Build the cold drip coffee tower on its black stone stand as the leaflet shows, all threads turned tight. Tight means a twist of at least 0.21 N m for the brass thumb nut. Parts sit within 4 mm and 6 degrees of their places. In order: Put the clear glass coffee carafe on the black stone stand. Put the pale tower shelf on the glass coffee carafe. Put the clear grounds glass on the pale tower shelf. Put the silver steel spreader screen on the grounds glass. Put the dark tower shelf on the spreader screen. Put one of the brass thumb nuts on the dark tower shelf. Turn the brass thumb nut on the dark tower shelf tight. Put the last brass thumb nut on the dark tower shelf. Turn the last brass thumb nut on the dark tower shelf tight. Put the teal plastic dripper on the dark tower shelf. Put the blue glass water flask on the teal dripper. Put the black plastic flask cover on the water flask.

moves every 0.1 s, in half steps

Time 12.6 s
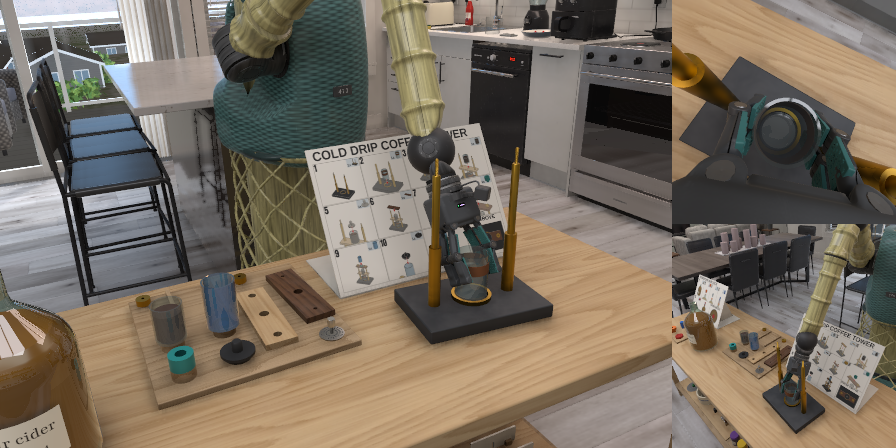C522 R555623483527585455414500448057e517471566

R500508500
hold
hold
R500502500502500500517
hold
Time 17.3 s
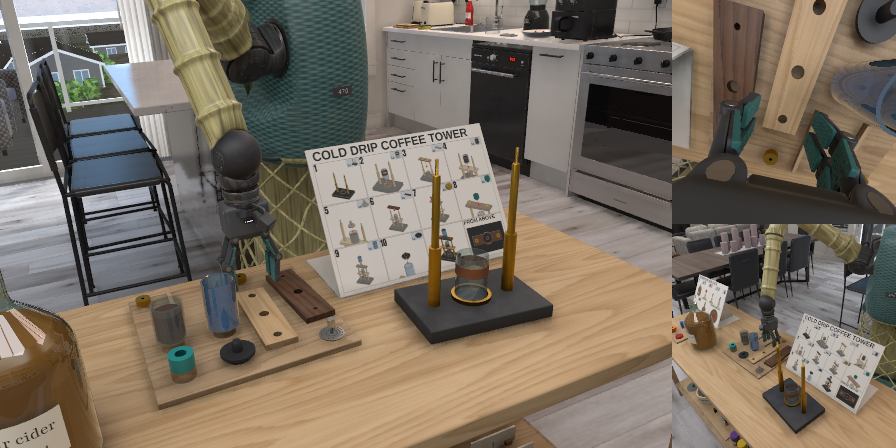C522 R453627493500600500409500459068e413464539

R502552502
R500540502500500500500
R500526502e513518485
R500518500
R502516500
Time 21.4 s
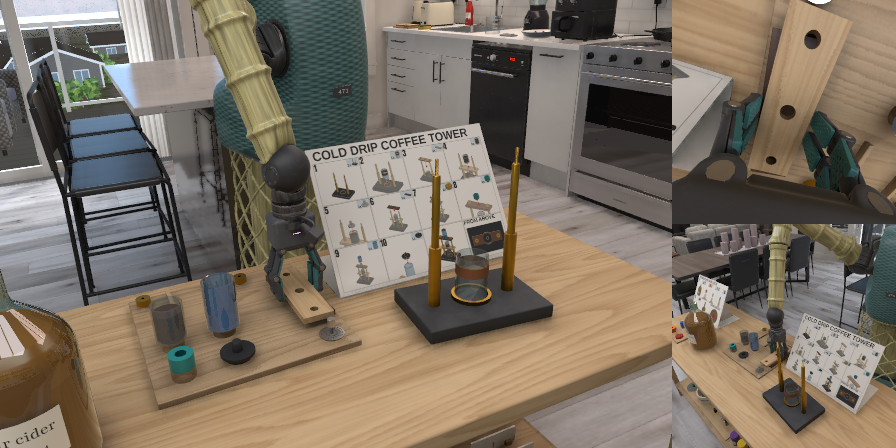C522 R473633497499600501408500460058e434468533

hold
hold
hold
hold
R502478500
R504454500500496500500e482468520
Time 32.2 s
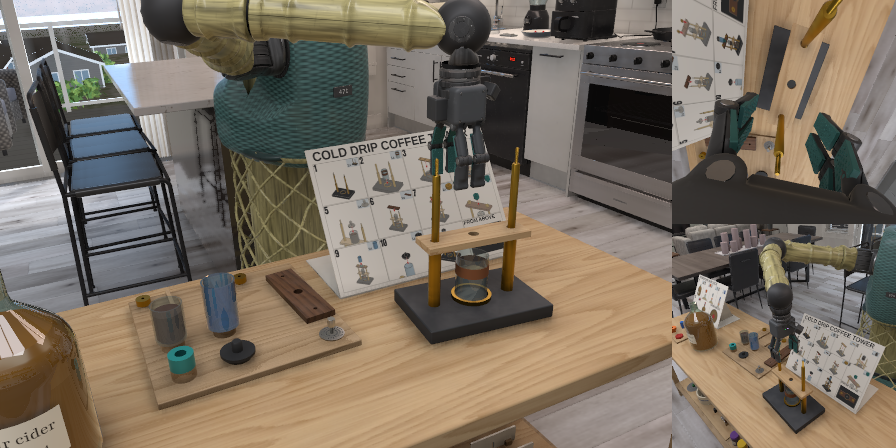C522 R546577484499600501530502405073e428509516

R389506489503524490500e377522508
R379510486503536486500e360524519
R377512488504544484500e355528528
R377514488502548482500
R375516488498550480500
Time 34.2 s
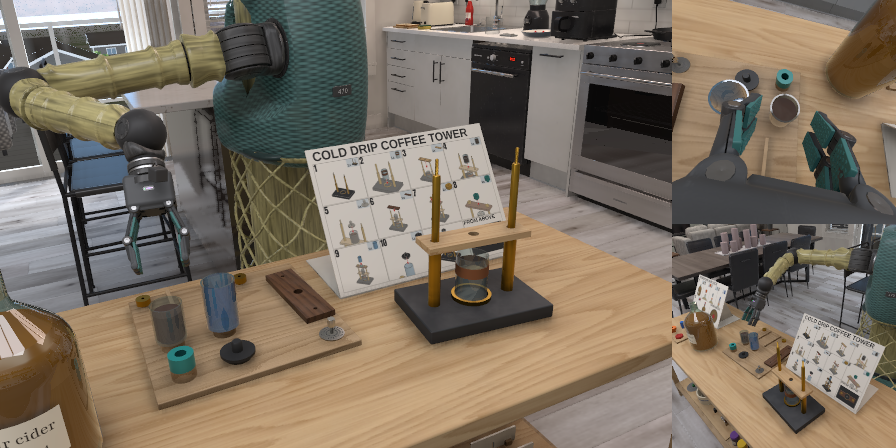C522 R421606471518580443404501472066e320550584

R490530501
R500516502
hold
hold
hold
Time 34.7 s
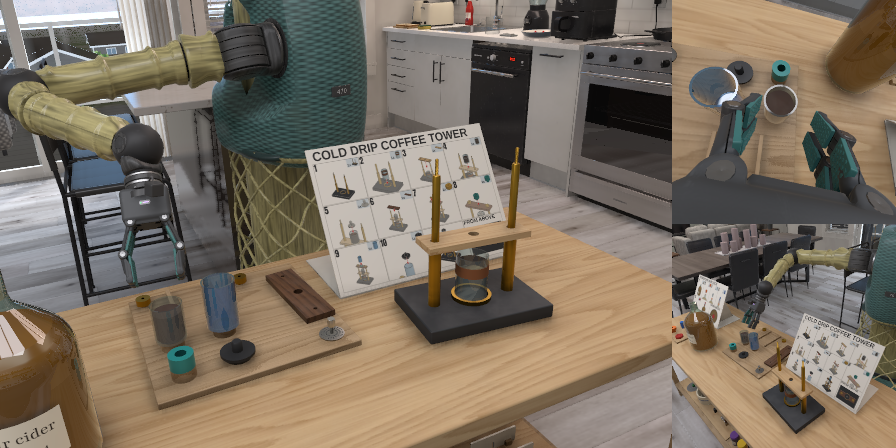C522 R418612471517580443404500472066e320550585

hold
hold
R504498502
hold
hold
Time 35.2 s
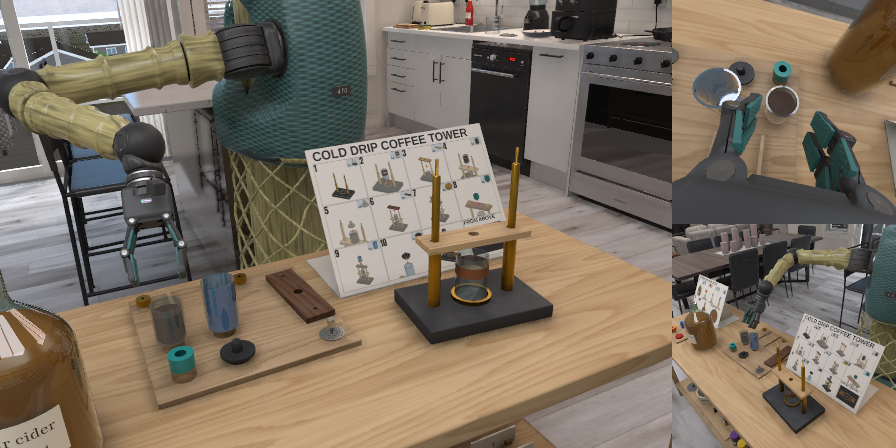C522 R419611471517580443404500472066e320550585

R502500500
hold
R500504498
R507516493
R514530483
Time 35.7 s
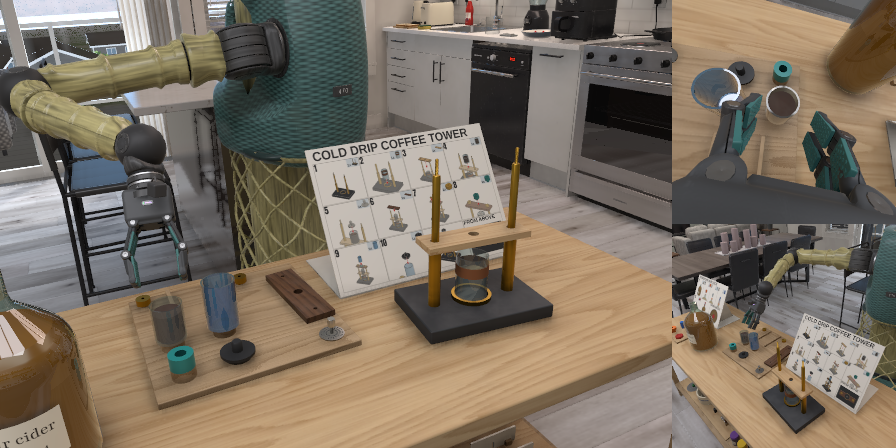C522 R420613471517580443404500472066e321550583

R521542474
R519548468
R517548467
R513544469
R510536475500500500500
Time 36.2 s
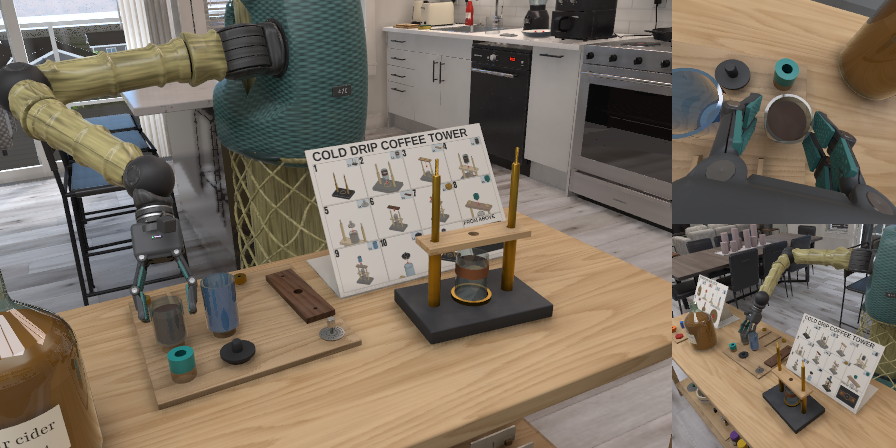C522 R423624463517580443404500472066e327546572

R508524483
R505512492
hold
hold
R502496502500500500478
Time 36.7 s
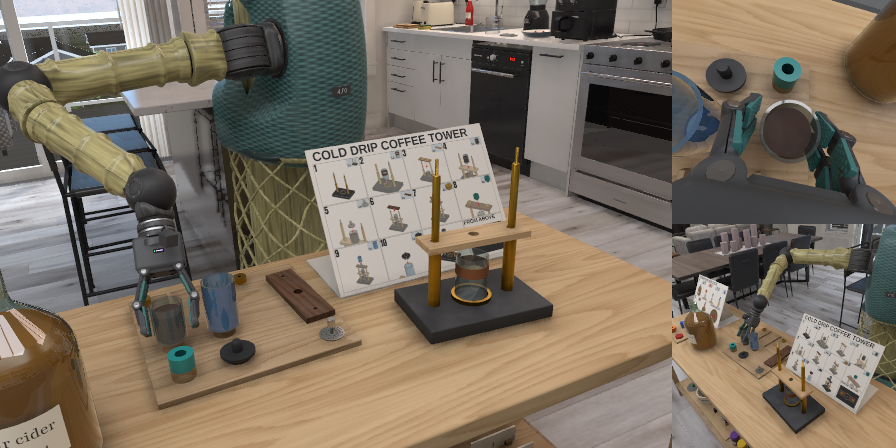C522 R424629460517580443404500472066e329545569

hold
hold
hold
hold
hold
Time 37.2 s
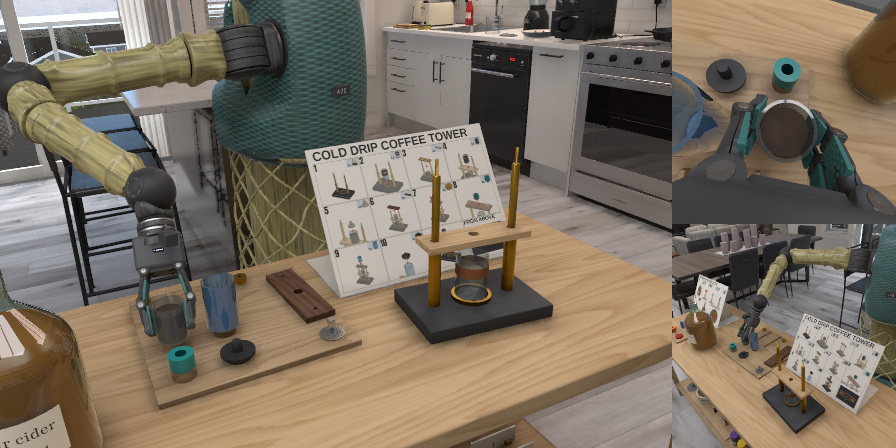C522 R424629459517580443404500472052e329545569

R502480502
R502458502
R504434502
R508416503
R522398506500498500500
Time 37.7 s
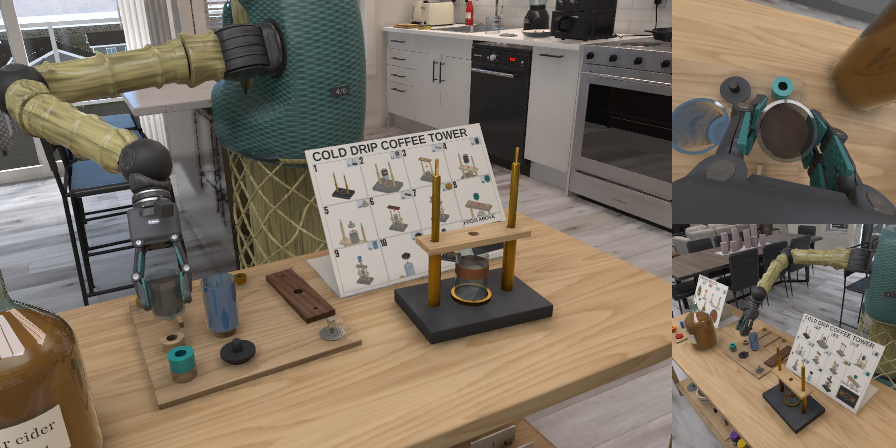C522 R425613460517580443404501472052e327546572

R535388511500496500500
R552388519500496502500
R568394525500496500500
R580402530500496500500
R589410533500494500500
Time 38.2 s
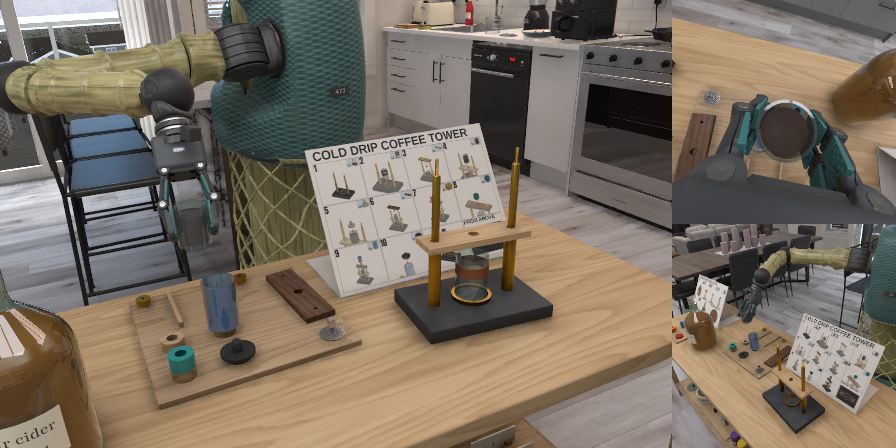C522 R441585465519580444405501468052e330543567

R595420533
R601426534500496500500
R603432536500494500500
R603438536500494500500
R603442536500494500500e555458447
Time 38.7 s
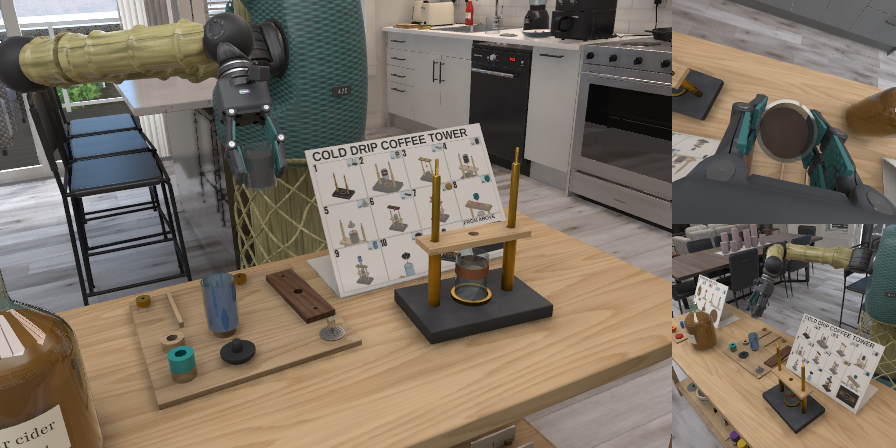C522 R469566475521580444407500464052e343531552

R601448536502494498500e561458448
R603454538502494498500e567458446
R607454540500494500500
R612458549500492500500
R613462555500492500500
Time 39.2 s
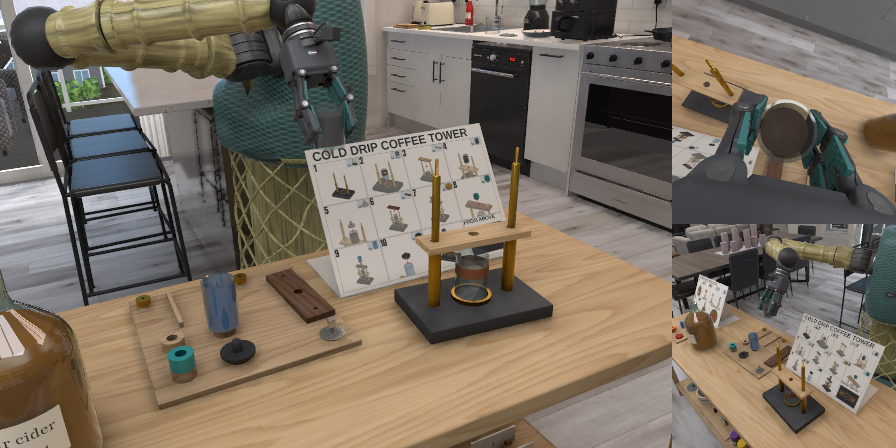C522 R494555484524581446409500459052e362519537

R611476559500494500500
R607492562500494500500
R598516566500494498500e588476462
R588536571500494498500
R570560569500494500500
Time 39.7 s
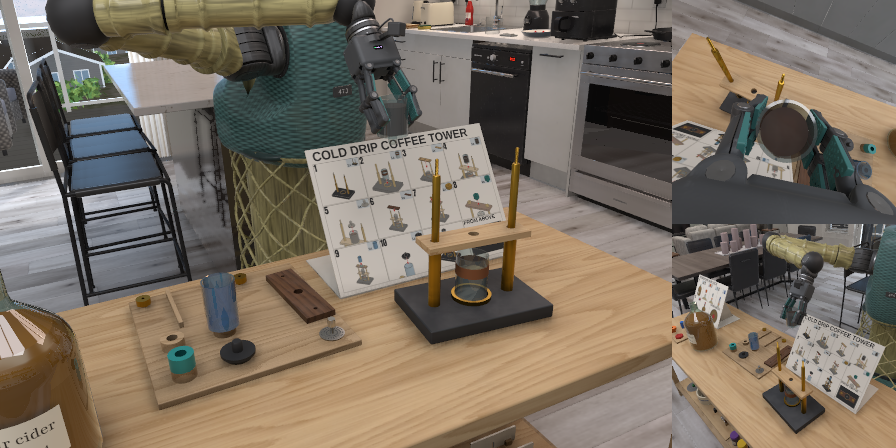C522 R524558502527580447411500454052e386509526

R559578560500494500500
R559590534500494498500
R566590502
R571582467502496500500e571532473
R574570443502494500500
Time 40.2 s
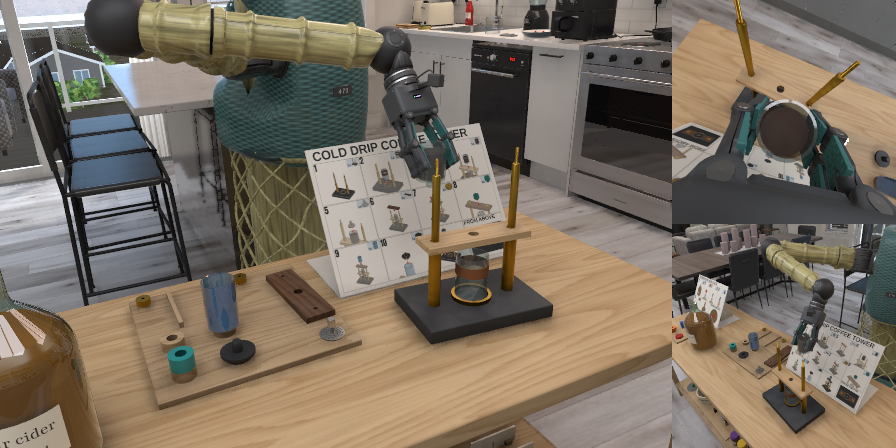C522 R542581504529581449413500451052e405513518

R569556426
R562544422498496498500
R549530432
R533520447
R520508464
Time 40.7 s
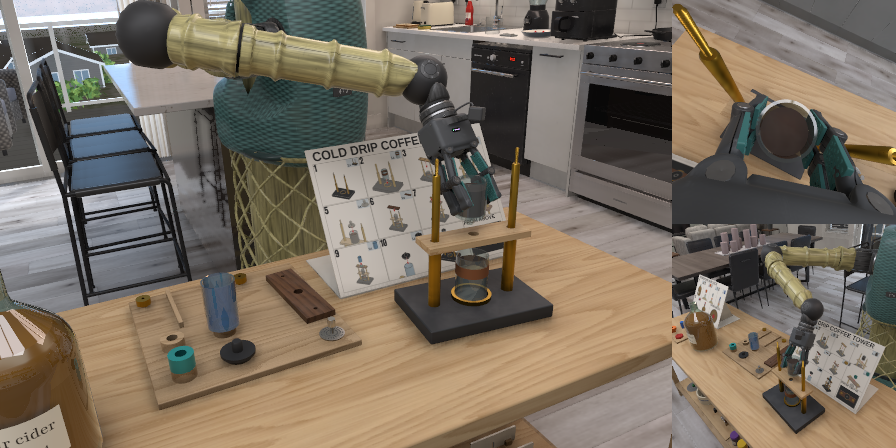C522 R555591487531581450414500449052e419518515

R510504477
R505500488
hold
hold
R500498500
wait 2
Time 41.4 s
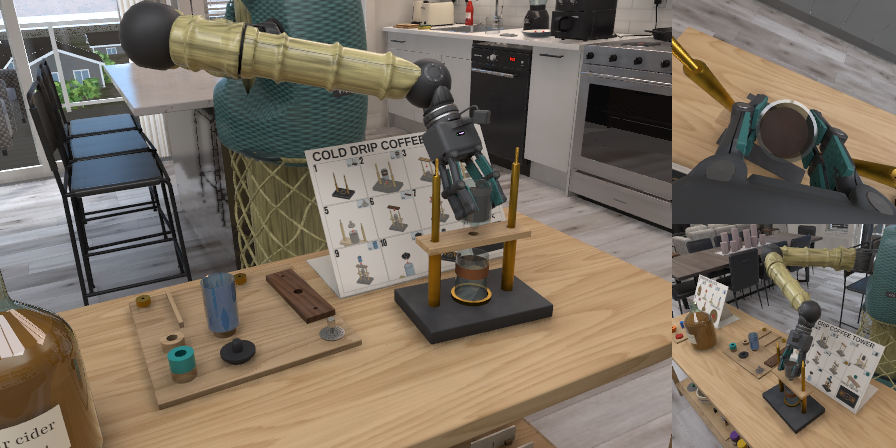C522 R556592484531580449414501449052e420519514

hold
R498498500
hold
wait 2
R500506500
R500512500
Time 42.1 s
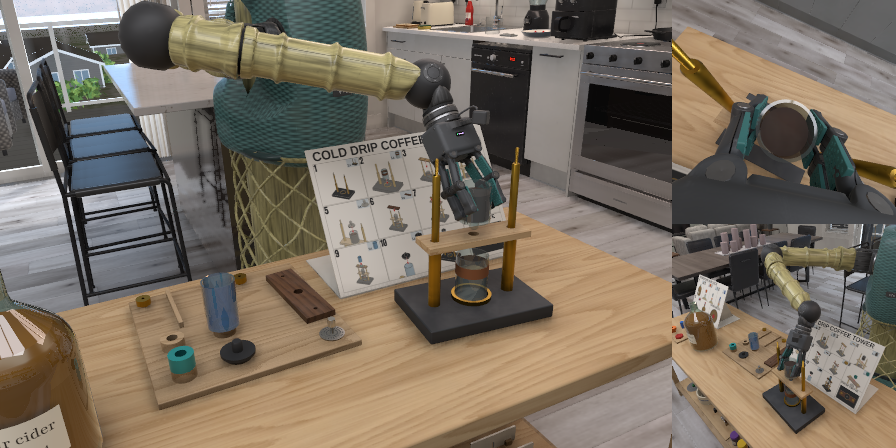C522 R555592484531580449414501449052e420519514

R500514500
R500512500
R500514502e500514498
R500516502
R500516502
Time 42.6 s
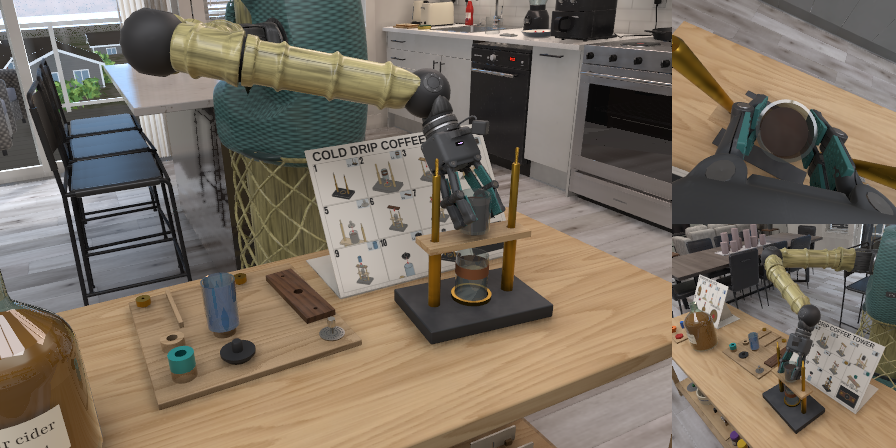C522 R555596484531581449414501449052e420522514

R502512500
R502506502
hold
R500502502502500502500
hold
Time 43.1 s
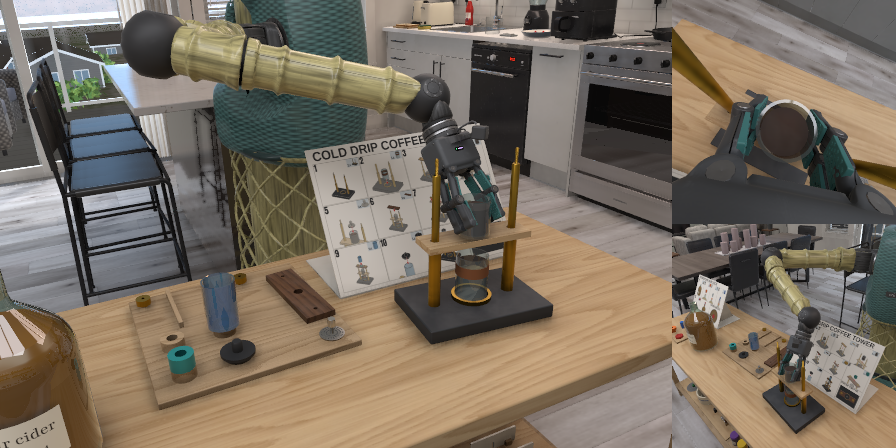C522 R555598484531581449414501449052e421522514

hold
R500502500500500500517
hold
hold
hold
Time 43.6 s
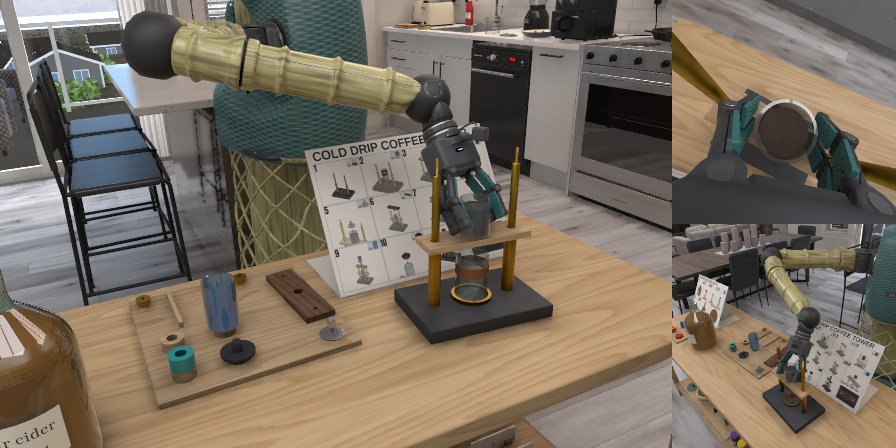C522 R555598484531581450414501449069e421522514

R500496504
R495482512
R488466523
R476452544
R466448565
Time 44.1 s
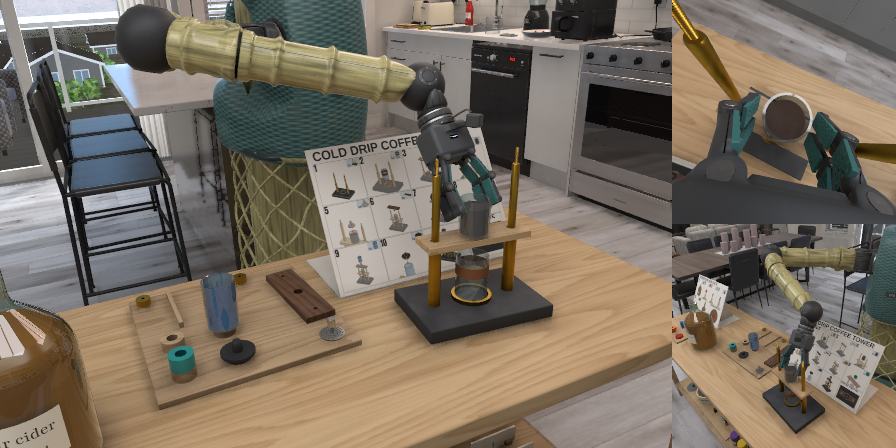C522 R553592489531581450414501449069e417519515

R461460571
R458478566500502502500e463490509
R442498543500504502500e449506509
R422514517
R402526491500506500500
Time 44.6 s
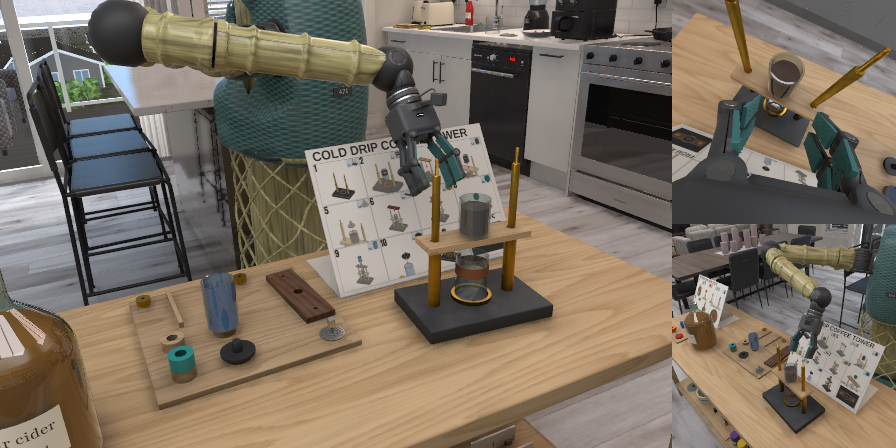C522 R538587502530580449413500450069e403518518

R392534472500506500497
R393538460500506500500
R396540452500506500495
R400542448500506500500
R403546446500506502500e418538538
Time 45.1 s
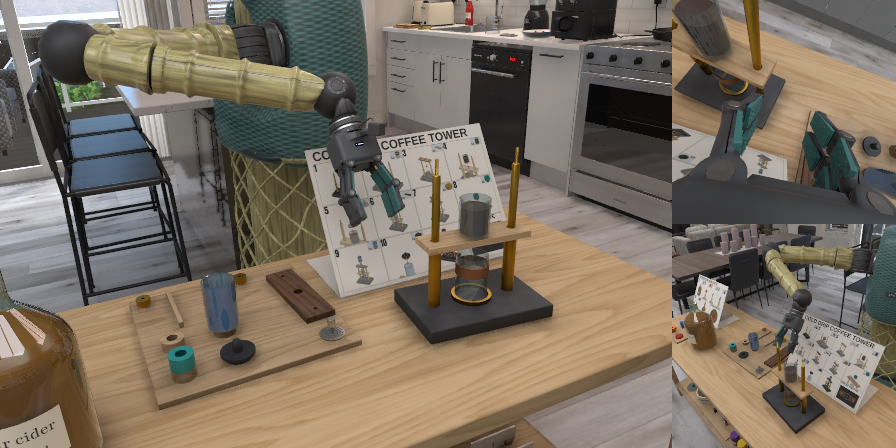C522 R510598492528580447411501455064e376526527

R409552443500506502500e426538537
R417560440500506500500
R434564437498504500500
R455562443
R478554456
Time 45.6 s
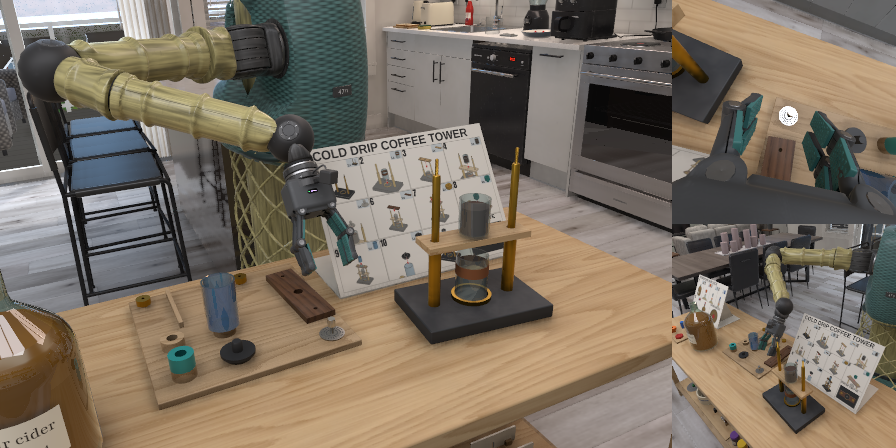C522 R490614476525580446409500458064e363534535

R493542465500502500500
R502528478
R505516488
R504508496
R502502500
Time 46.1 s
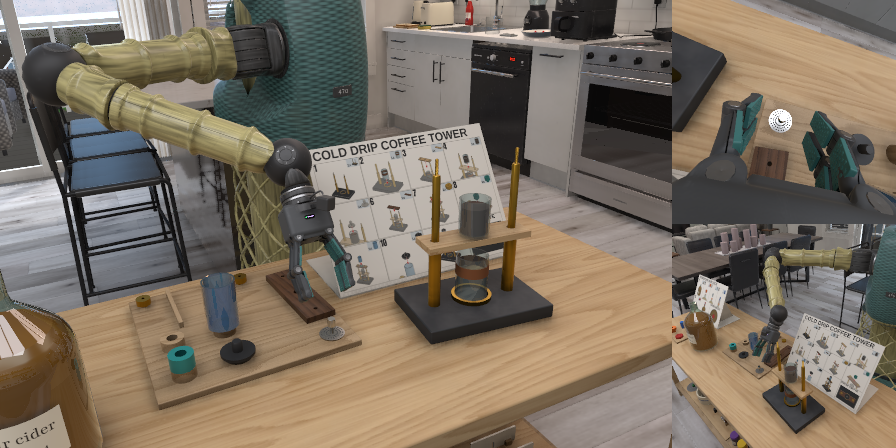C522 R489621470525580446409501459064e365535533

hold
hold
hold
R503508492500500502475
R506520482500500502471
R510530479
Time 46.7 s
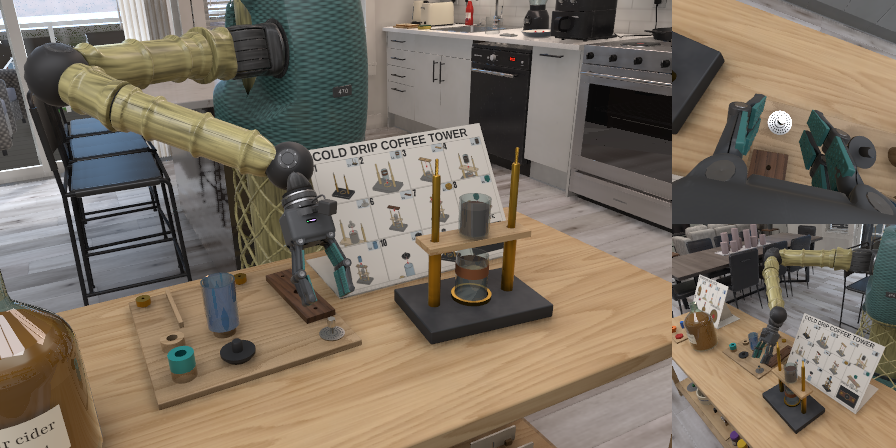C522 R490623469524580446409500459046e367535532

R512530479
R510524483
R507518487
R505510492
hold
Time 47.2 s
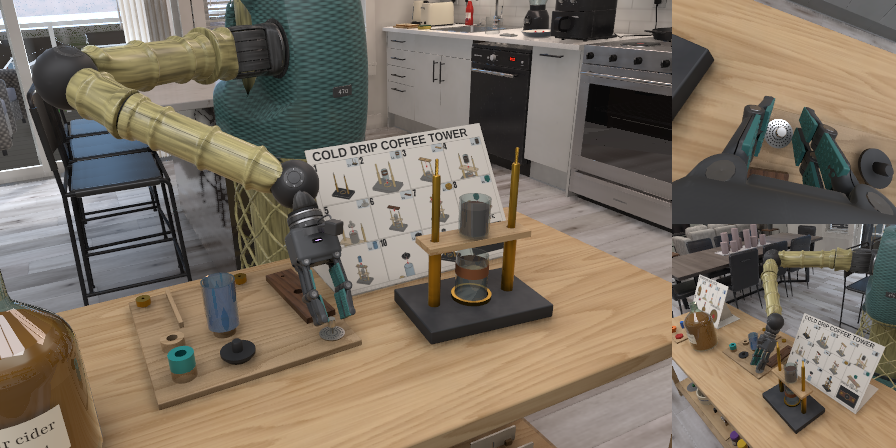C522 R492630464524580446409500459035e372536529

hold
R500498502498500500464
hold
R500500502500500500500
hold
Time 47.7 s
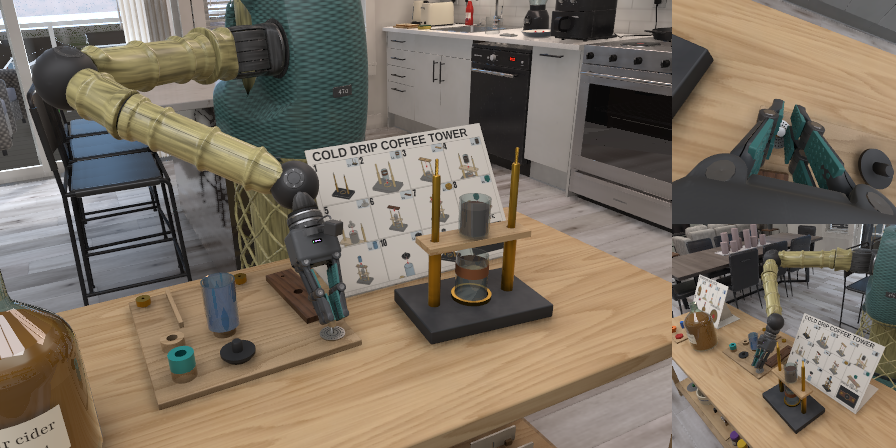C522 R492630464524580445409500459013e371536529

hold
R502498500
hold
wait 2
R499486506
R499470514
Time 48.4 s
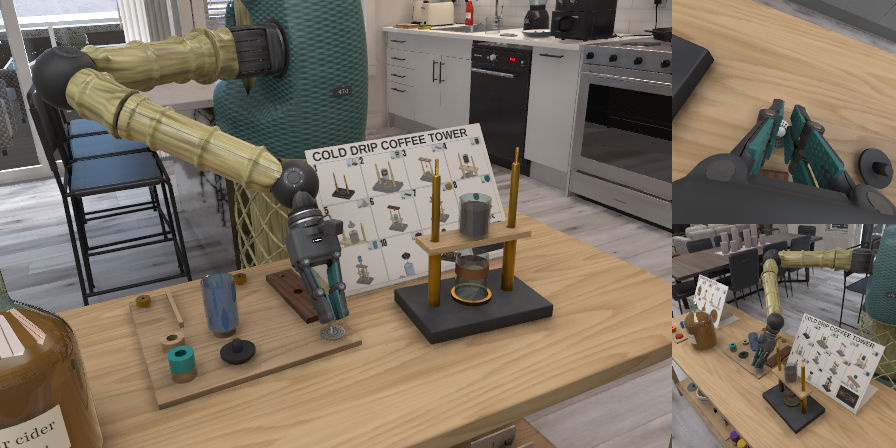C522 R492629464524580445409500459013e371536529

R501454530
R508442545500498500500e481492512
R523428554e489488507
R539418558500496500500
R557416556
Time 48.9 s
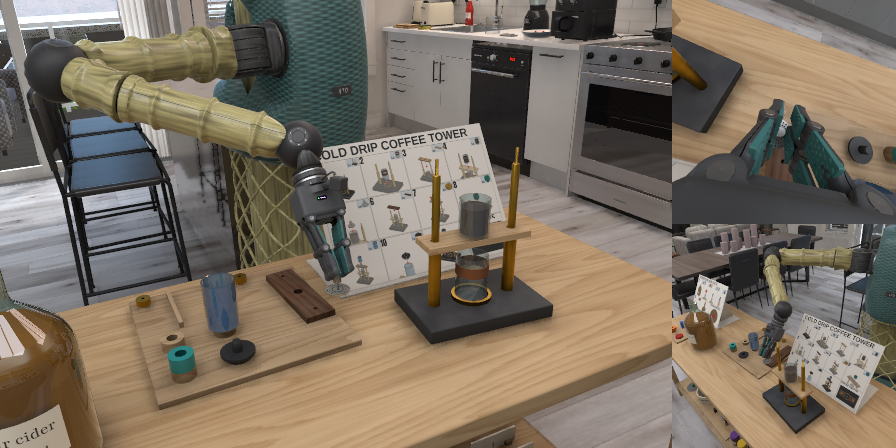C522 R496612476526580445410500457013e368532532

R567418553502496502500
R574420549502496502500
R578420546502494500500
R580424542500494500500
R583426538500494500500e571466475
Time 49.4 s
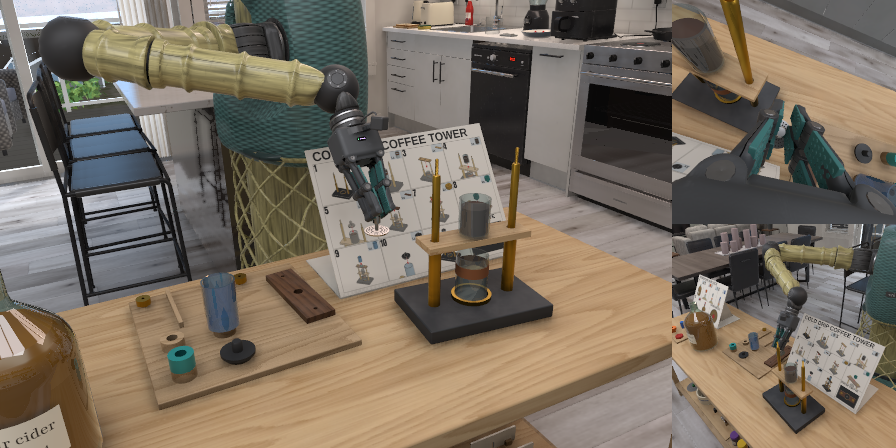C522 R515591488528580447412500453013e381522525

R589428533500494502500
R594432527
R599440517500496500500
R600452506500494498500
R594474485
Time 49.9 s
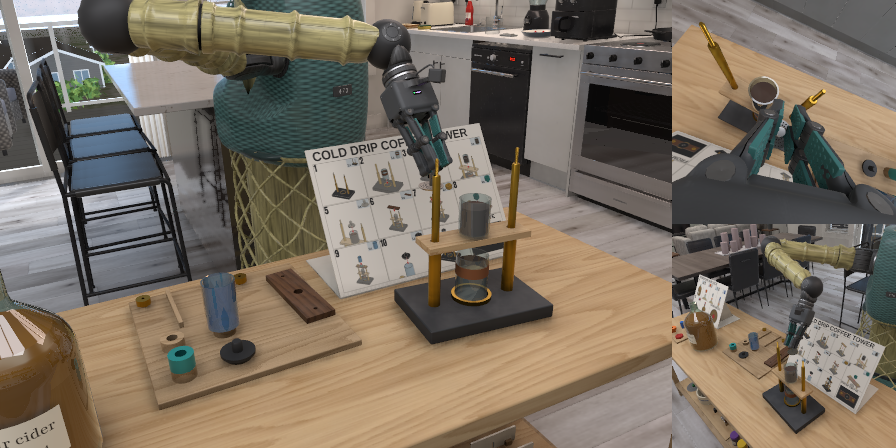C522 R541574494529581448414499449013e404511519

R583494470500496500500
R562510464e559510488
R539516466e535516491
R519516474
R510510483
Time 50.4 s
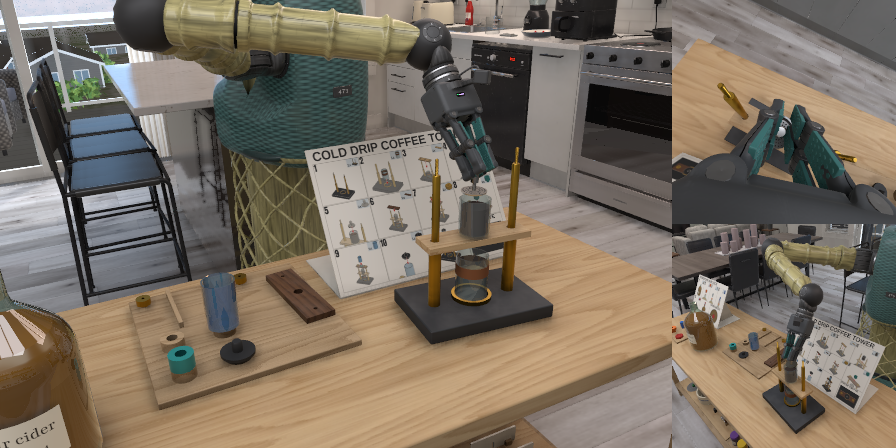C522 R555576485530581449415499448013e419512516

R505506492
hold
hold
hold
hold
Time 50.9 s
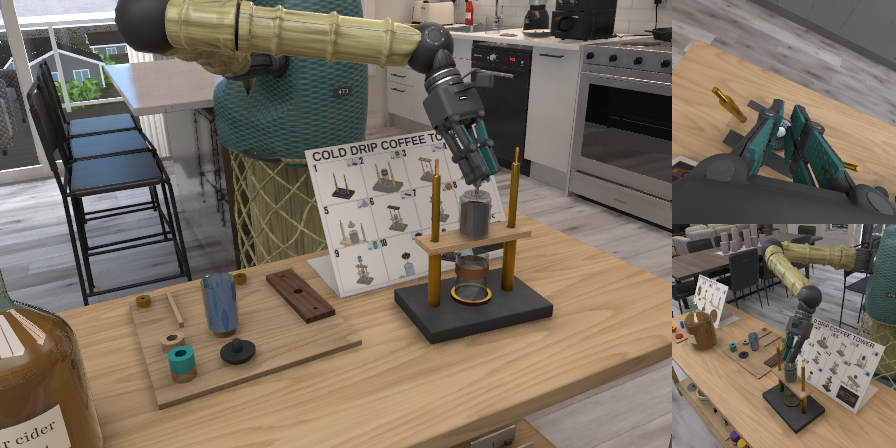C522 R556577484530581449415499448013e419512516

R498504502
R496508502500500498500
R498510502
R500510502
R502512502
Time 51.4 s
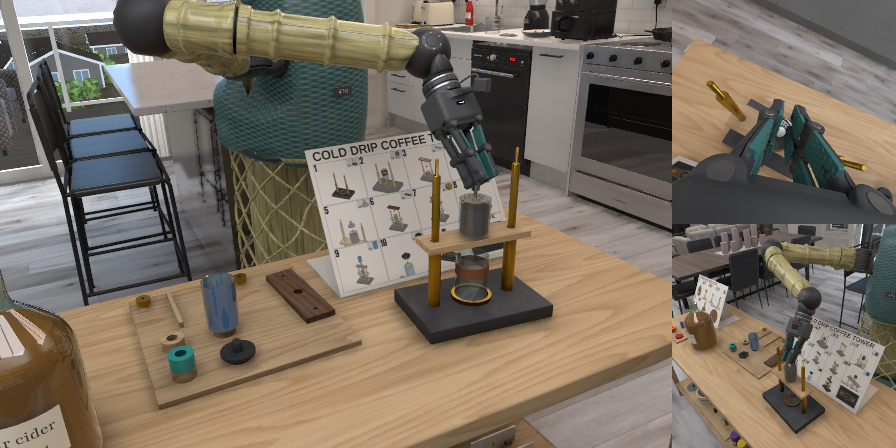C522 R555579484531580449415500448013e418513516

R502514500
R500512500
R500510500
R500506500
hold
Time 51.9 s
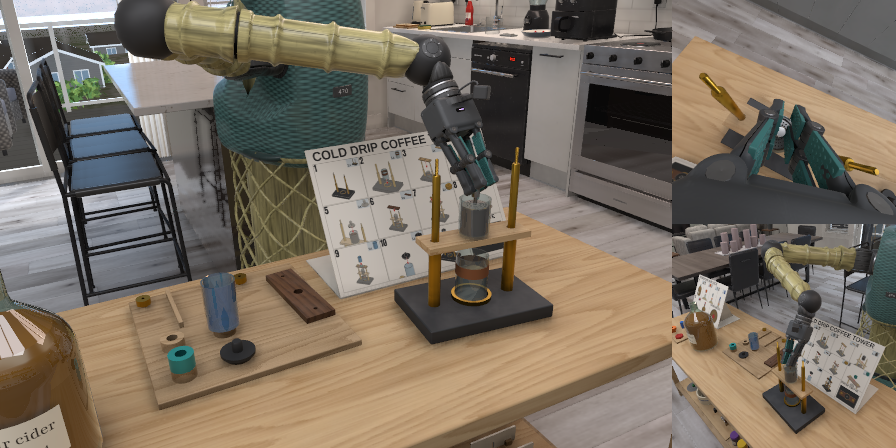C522 R555581484531580449415500448013e419514515

hold
R500504500502500500514
hold
R502502500500500500500
hold
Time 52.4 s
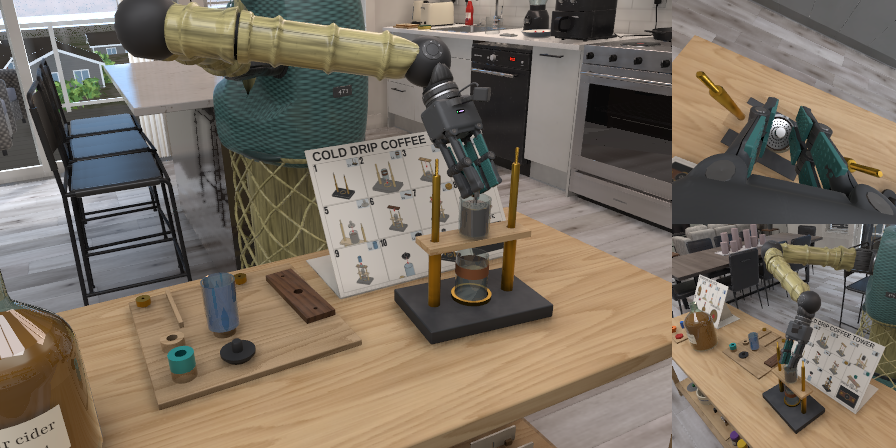C522 R555582484531581449415500448027e419514515

R495492508
R486478519
R466470537502500502500
R445472555506500505500
R423480567509502507503
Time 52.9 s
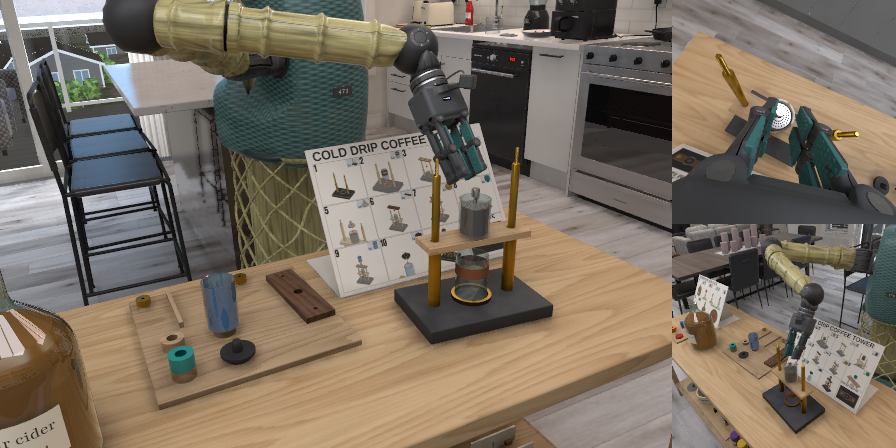C522 R548577492530582451415500448027e412512517

R407490568515502509503e422502517
R394504556521502512511
R384514537523502514500
R379522521525502514516
R377528506527504517500
